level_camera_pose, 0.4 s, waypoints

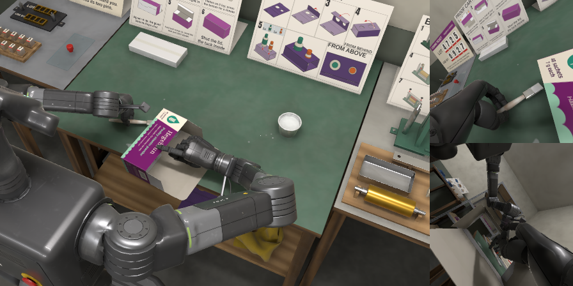R -99 1125 785, -66 55 51, -63 -78 1, 0, tips 32 78 95, 29 110 121, 5 40 64, -10 38 59, -22 37 54. L -262 1146 926, 0 100 0, -5 0 -100, 8, tips 16 -35 124, 23 -58 125, 5 -58 125, -10 -42 56, -22 -42 51. Base. Camera 1976, 1 81 59, 100 -1 0
R475781446434555551437422501000t500500500i500500500m500500500r500500500l500500500 L435787482500600500495500400008t500500500i500500500m500500500r500500500l500500500 B500500500

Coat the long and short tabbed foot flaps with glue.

R475782446435556551436423502000t500500501i499487504 L440786482500600500495500400000t500490497i499506498m500504499r500501501l501501501
